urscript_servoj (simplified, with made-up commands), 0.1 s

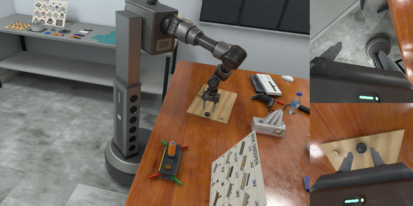R joints 67 76 -122 120 -42 -29 87, 254 -458 57, 0 0 -100, -59 81 0, 52. L joints -34 127 9 120 -50 13 139, 401 476 314, 0 0 -100, 0 -100 0, 110. Torso joints 825. Base. Camera -897 -1430 975, 50 69 -53, 83 -55 7
right: servoj([1.1773, 1.3199, -2.1253, 2.0905, -0.7392, -0.5032, 1.5134])
right: rq_move(134)
left: servoj([-0.5856, 2.2243, 0.1627, 2.0958, -0.8647, 0.2206, 2.4295])
left: rq_move(0)
set_torso([0.825])
set_base([0.000, 0.000, 0.0000])

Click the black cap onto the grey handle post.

right: servoj([1.1559, 1.3077, -2.1274, 2.0686, -0.7104, -0.5025, 1.4976])
left: servoj([-0.5860, 2.2252, 0.1635, 2.0963, -0.8647, 0.2207, 2.4307])
set_base([0.000, 0.000, -0.0001])
